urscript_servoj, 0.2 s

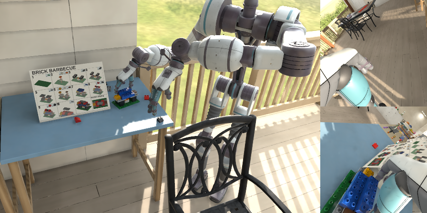R joints -20 27 36 125 26 -70 5, 352 -606 870, -5 -18 -98, 95 -31 1, 61, tips 20 2 154, 21 111 155, 9 56 79. L joints 107 18 -99 102 -123 80 -90, 682 -127 1126, 0 0 -100, -100 0 0, 119, tips 21 14 152, 30 -130 154, 6 -130 154. Torso joints 551. Base. Camera 1585 393 1803, -72 -42 -56, -54 84 7
servoj([-0.3565, 0.4711, 0.6358, 2.1783, 0.4540, -1.2225, 0.0817]) # right
rq_move(124) # right
set_thumb([0.020, 0.002, 0.154]) # right
set_index([0.021, 0.111, 0.155]) # right
set_middle([0.009, 0.056, 0.079]) # right
servoj([1.8616, 0.3132, -1.7205, 1.7873, -2.1554, 1.3982, -1.5751]) # left
rq_move(0) # left
set_thumb([0.021, 0.014, 0.152]) # left
set_index([0.030, -0.130, 0.154]) # left
set_middle([0.006, -0.130, 0.154]) # left
set_torso([0.551])
set_base([0.000, 0.000, 0.0000])

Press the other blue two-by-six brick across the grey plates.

servoj([-0.3569, 0.4658, 0.6302, 2.1722, 0.4477, -1.2122, 0.0799]) # right
rq_move(156) # right
set_thumb([0.021, 0.027, 0.154]) # right
set_index([0.023, 0.086, 0.154]) # right
set_base([0.000, 0.000, 0.0004])
